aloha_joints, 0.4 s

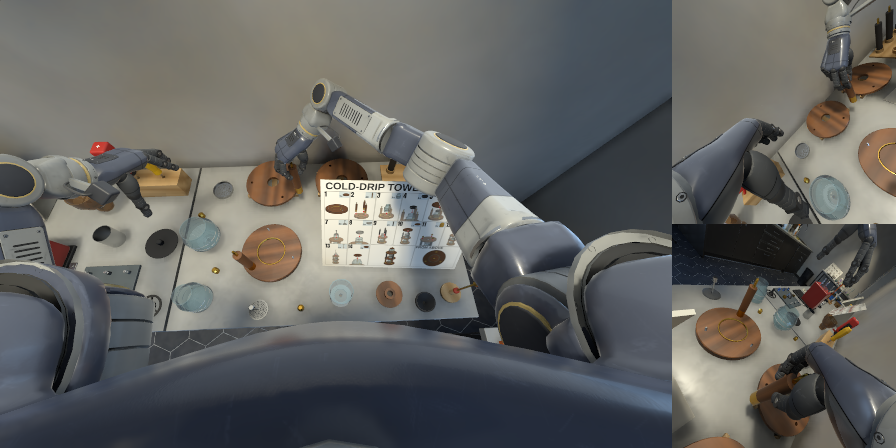R joints -7 66 -68 29 100 -73 -87, 530 100 172, -2 5 -100, -35 93 5, 18, tips 15 30 125, 24 62 125, 6 64 125, -10 43 56, -22 42 51. L joints 97 48 -67 115 66 -84 -15, 401 372 312, 5 -1 -100, -96 27 -6, 96, tips 15 12 123, 21 -106 124, 4 -106 125, -13 -107 122, -28 -104 102. Torso joints 709. Base. Head -3 66. Camera 93 -1 767, 41 -2 -91, -5 -100 0
[1.699, 0.834, -1.174, 1.999, 1.146, -1.462, -0.264, 1.00, 0.015, 0.012, 0.123, 0.021, -0.106, 0.124, 0.004, -0.106, 0.125, -0.013, -0.107, 0.122, -0.028, -0.104, 0.102, -0.127, 1.152, -1.181, 0.506, 1.747, -1.273, -1.510, 0.18, 0.015, 0.030, 0.125, 0.024, 0.062, 0.125, 0.006, 0.064, 0.125, -0.010, 0.043, 0.056, -0.022, 0.042, 0.051, 0.709, 0.000, 0.000, 0.000, -0.051, 1.150]

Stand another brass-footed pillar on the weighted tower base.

[1.698, 0.834, -1.174, 2.000, 1.145, -1.462, -0.263, 1.00, 0.015, 0.012, 0.123, 0.021, -0.106, 0.124, 0.004, -0.106, 0.125, -0.013, -0.107, 0.122, -0.028, -0.104, 0.102, -0.234, 1.090, -1.195, 0.686, 1.676, -1.192, -1.363, 0.03, 0.016, 0.042, 0.122, 0.023, 0.056, 0.124, 0.006, 0.059, 0.123, -0.011, 0.043, 0.056, -0.021, 0.041, 0.051, 0.709, 0.000, 0.000, 0.000, -0.050, 1.150]
